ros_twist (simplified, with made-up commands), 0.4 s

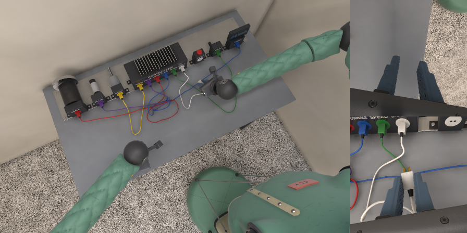R 673 -82 109, 62 14 -77, 22 -98 0, 17. L 457 333 148, 0 0 -100, -98 18 0, 28. Base. Camera 320 256 1141, 24 -13 -96, -45 -89 1

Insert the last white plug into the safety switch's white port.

right_twist: {linear: {x: 0.125, y: -0.143, z: -0.065}, angular: {x: 0.00, y: -0.01, z: -0.41}}
right_gripper: {position: 0.000}
left_twist: {linear: {x: 0.000, y: -0.001, z: 0.000}, angular: {x: 0.00, y: 0.00, z: 0.00}}
left_gripper: {position: 0.028}
cmd_vel: {linear: {x: 0.000, y: 0.000}, angular: {z: 0.000}}
